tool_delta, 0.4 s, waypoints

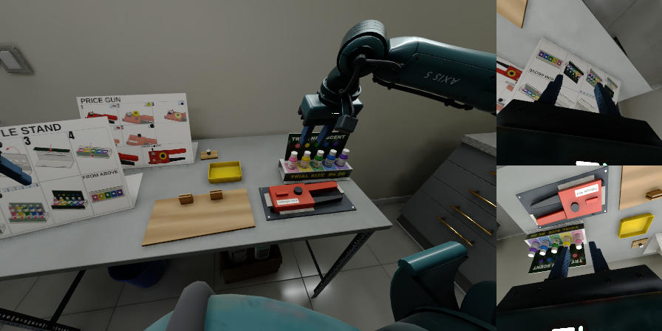R 167 216 381, -4 94 33, -99 1 -13, 36. L -483 229 225, -20 94 28, -81 0 -59, 60. Base. Head -15 38. Camera 1320, 0 62 78, 100 0 0

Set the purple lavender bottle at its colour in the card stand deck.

R524572457495500486500 L500500500 B500500500
